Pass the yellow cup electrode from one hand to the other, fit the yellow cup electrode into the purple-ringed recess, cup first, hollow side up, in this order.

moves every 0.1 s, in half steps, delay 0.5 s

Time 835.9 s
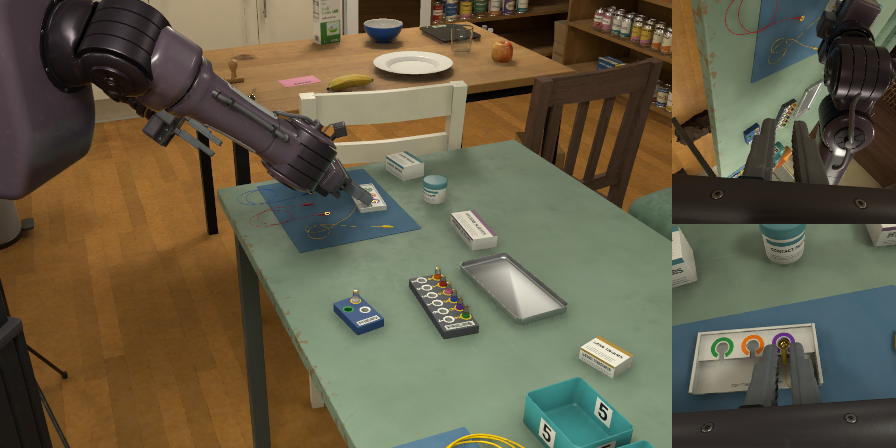C528 R516679607574565517523500403009e486614512 L443643588580555475560430538014e316609580

R469450492
R477468495
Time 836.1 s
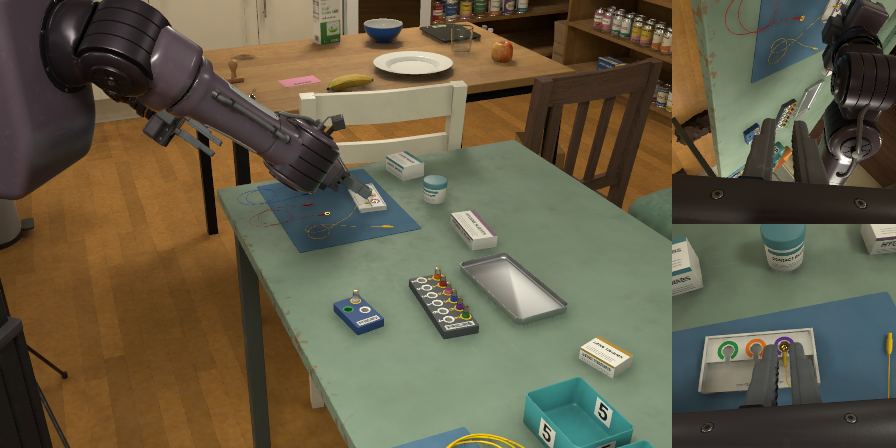C528 R513673607574565517523500403009e487614510 L443643588580555475560430538014e316609580

R486480498
hold
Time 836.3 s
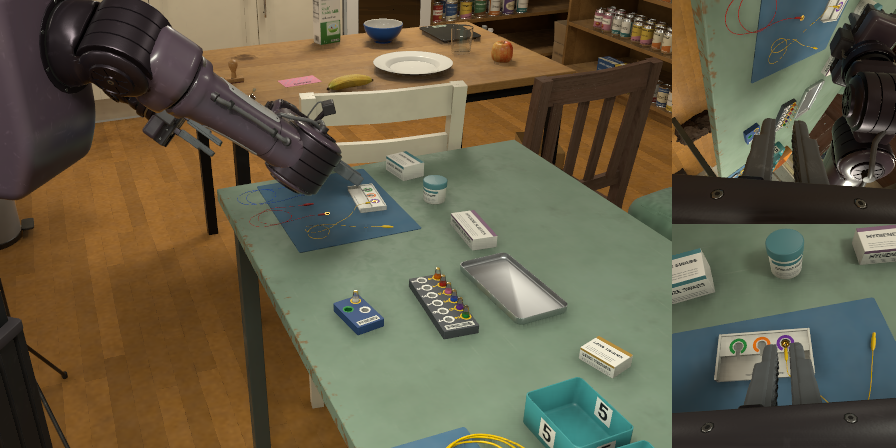C528 R508665606574565517523499403015e487614508 L442643588580555475560430538014e316609580

hold
hold
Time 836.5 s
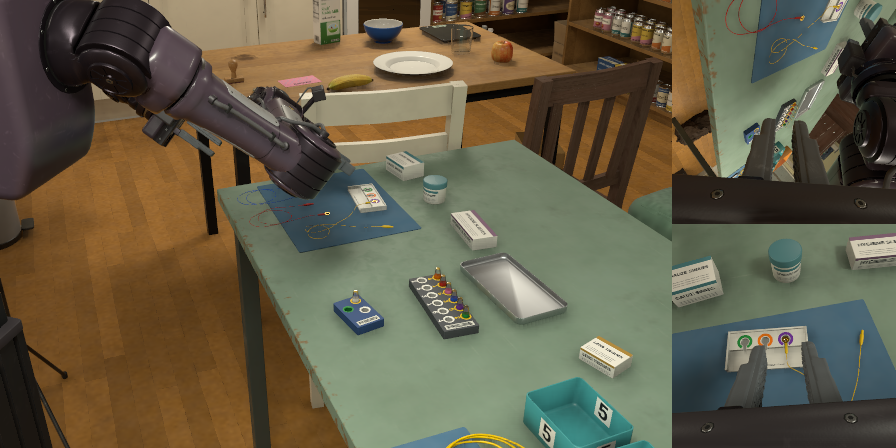C528 R504658605574565517523500403040e486615508 L442643588580555475560430538014e316609580

hold
hold
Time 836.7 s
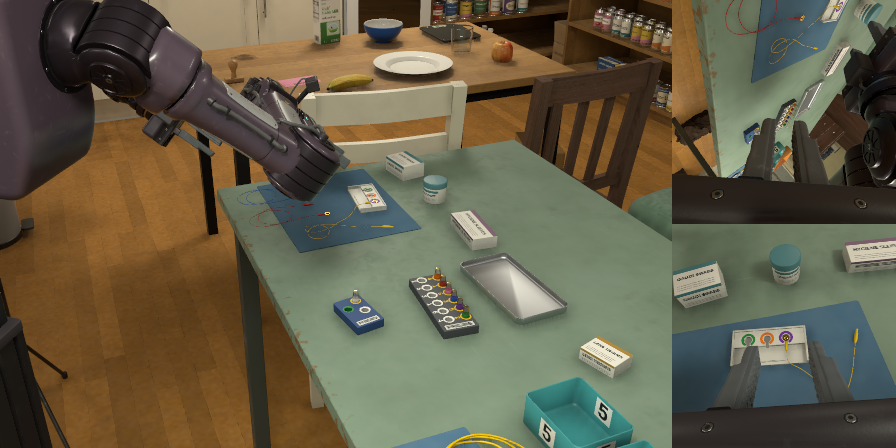C528 R502656604574565517523499403040e486615508 L442643588580555475560430538014e316609580

hold
hold
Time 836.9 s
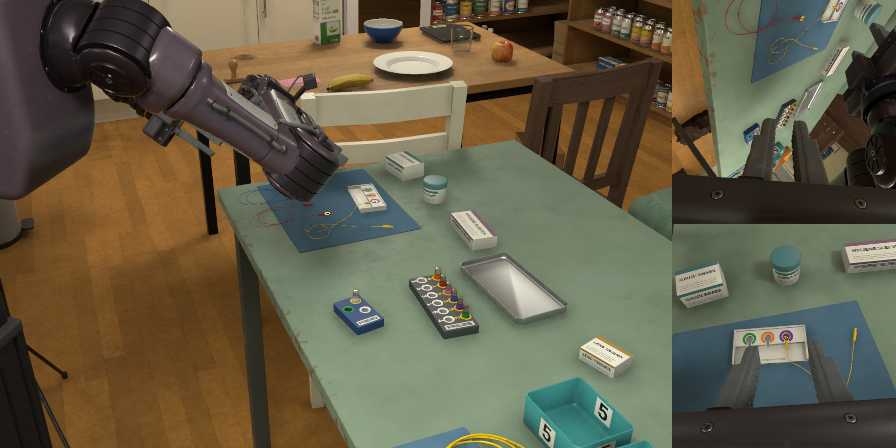C528 R502655604574565517523499403040e486615508 L442643588580555475560430538014e316609580

hold
hold
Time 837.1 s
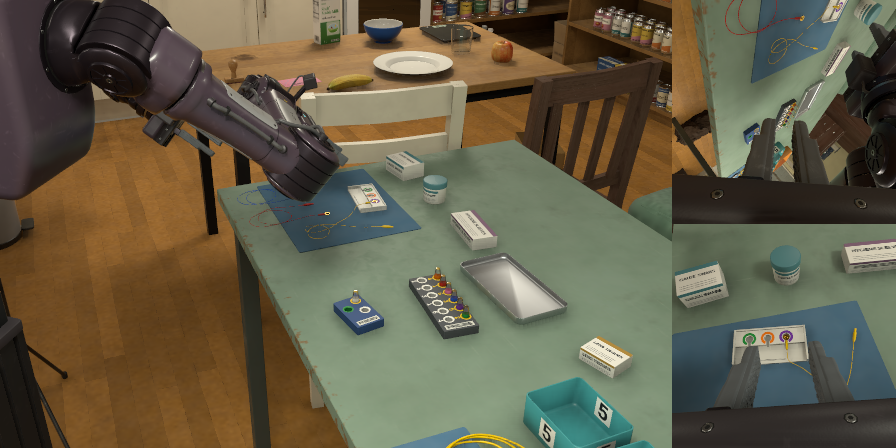C528 R502655604574565517523499403040e486615508 L443643588580555475560430538014e316609580

hold
hold
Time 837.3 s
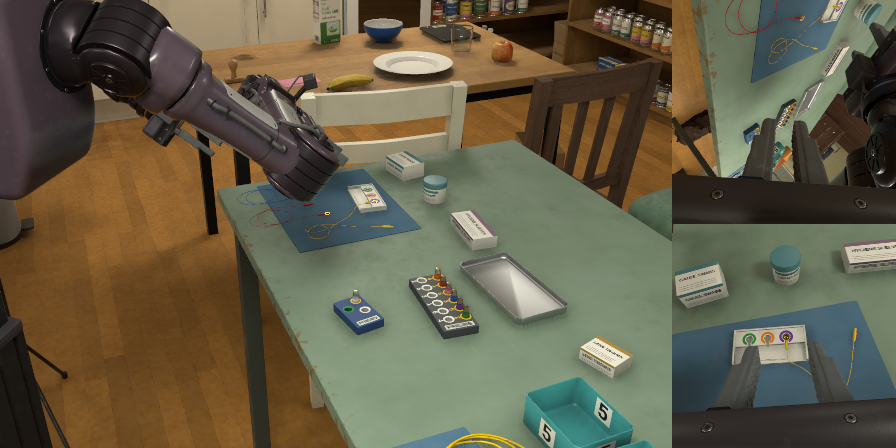C528 R502655604574565517523499403040e486615508 L443643588580555475560430538014e316609580

hold
hold
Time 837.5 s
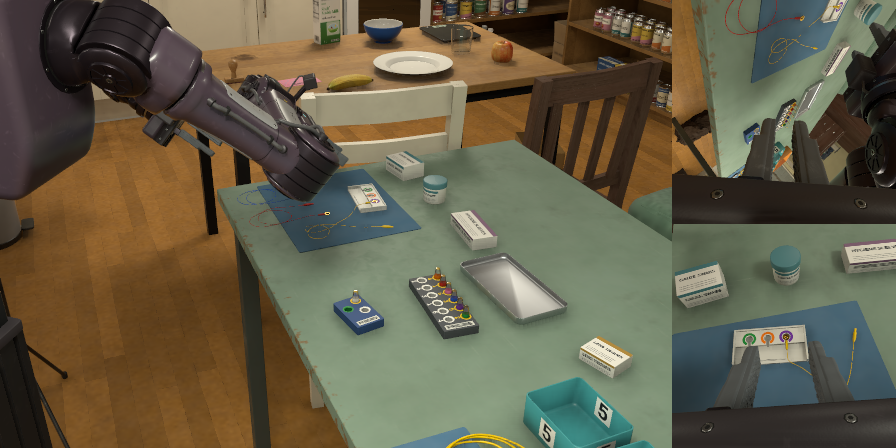C528 R502655604574565517523499403040e486615508 L442643588580555475560430538014e316609580

hold
hold
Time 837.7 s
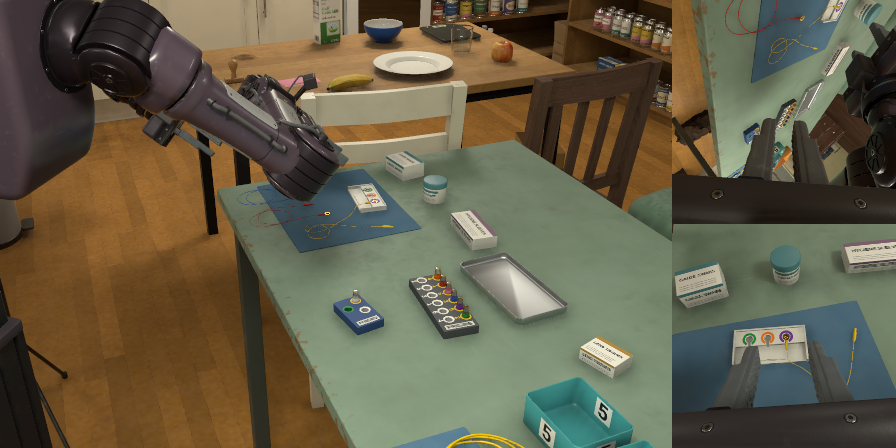C528 R502655604574565517523499403040e486615508 L442643588580555475560430538014e316609580

done
